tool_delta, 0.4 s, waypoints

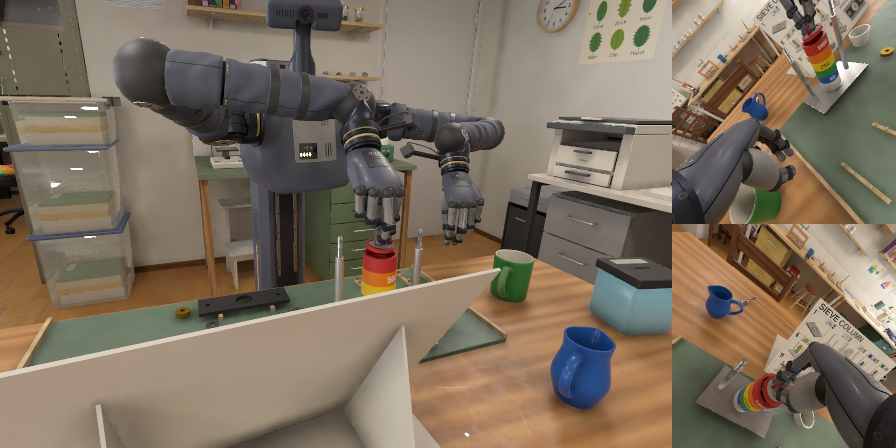R 77 202 570, 0 100 0, 32 0 -95, 0, tips 15 37 124, 24 51 126, 7 53 126, -10 42 57, -22 41 52. L 249 270 765, 0 100 0, -4 0 100, 11, tips 15 -34 124, 24 -60 126, 6 -60 126, -10 -40 66, -21 -39 59. Base. Camera 411, 1 31 95, 100 -2 0

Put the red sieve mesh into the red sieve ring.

R500500502500501500500t501509497i499495498m499496498r500500500l500500500 L500500500t500500500m500500500r500500500l500500500 B500500500
